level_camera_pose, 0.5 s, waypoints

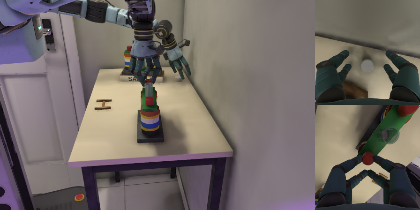R -41 286 777, 1 100 -2, -76 -1 -65, 18, tips 19 -16 131, 19 19 131, -19 6 127, -19 -5 128. L 116 377 1137, 40 91 13, 31 0 -95, 80, tips 19 48 131, 19 -49 131, -19 -48 131, -19 49 131. Base. Camera 424, 0 44 90, 100 0 0
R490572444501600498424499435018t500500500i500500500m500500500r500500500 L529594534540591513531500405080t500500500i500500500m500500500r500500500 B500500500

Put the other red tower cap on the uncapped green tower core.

R490573444501600499424500435004t500515495i499475489m500487493r500513493
